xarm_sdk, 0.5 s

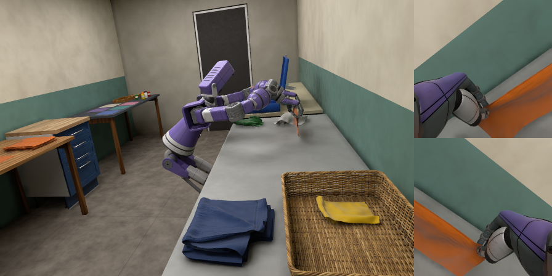R 700 -150 163, 25 0 -97, 97 -1 25, 0, tips 16 43 122, 21 57 125, 4 57 124, -13 53 121. L 703 113 165, 26 0 -97, -97 1 -26, 0, tips 17 -42 122, 21 -57 125, 4 -57 124, -12 -54 121. Base. Camera 579 -1980 608, -23 93 -28, 97 21 -12
right.set_servo_cartesian([700.0, -150.1, 162.7, 165.6, -0.1, 89.2])
right.set_gripper_position(0)
right.move_thumb(15.9, 42.8, 122.4)
right.move_index(21.0, 57.3, 125.2)
right.move_middle(3.8, 57.2, 124.1)
right.move_ring(-12.7, 53.4, 121.5)
left.set_servo_cartesian([703.5, 112.7, 164.9, -165.2, 0.3, -90.5])
left.set_gripper_position(0)
left.move_thumb(16.5, -42.5, 121.9)
left.move_index(20.8, -57.2, 124.6)
left.move_middle(4.0, -57.1, 124.0)
left.move_ring(-12.2, -54.2, 121.4)
base.move(0.0, 0.0, 0.0)

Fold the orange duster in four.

right.set_servo_cartesian([685.5, -161.1, 181.6, 158.9, 0.2, 91.1])
right.move_thumb(17.1, 52.9, 118.0)
right.move_index(20.4, 48.2, 121.9)
right.move_middle(3.8, 54.2, 123.1)
right.move_ring(-12.7, 53.3, 121.5)
left.set_servo_cartesian([680.1, 101.6, 182.4, -158.4, -0.1, -88.6])
left.set_gripper_position(1)
left.move_thumb(17.2, -52.3, 117.9)
left.move_index(20.4, -49.3, 121.6)
left.move_middle(4.1, -54.5, 122.9)
left.move_ring(-12.2, -54.1, 121.4)
